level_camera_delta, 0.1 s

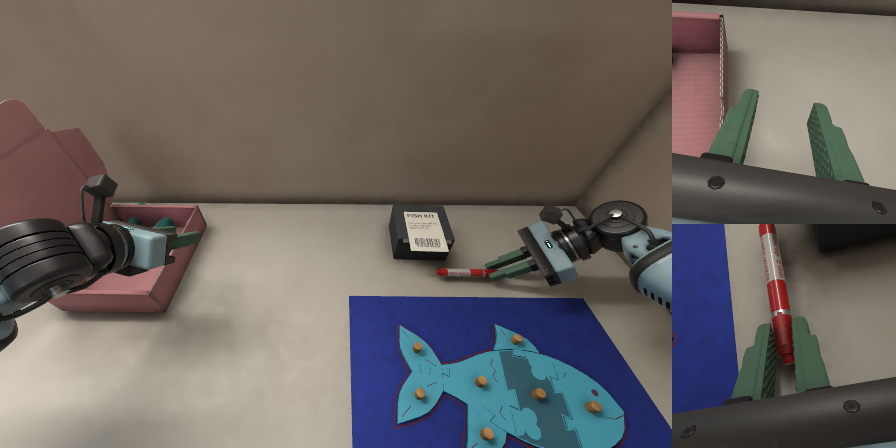R 334 484 333, -74 67 2, 3 -1 100, 14. L -285 377 338, 20 64 75, 97 0 -26, 40. Base. Head 0 46. Camera 512, 0 72 70, 100 0 0

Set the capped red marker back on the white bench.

R500502500500500500486 L500500500500500500500 B500500500
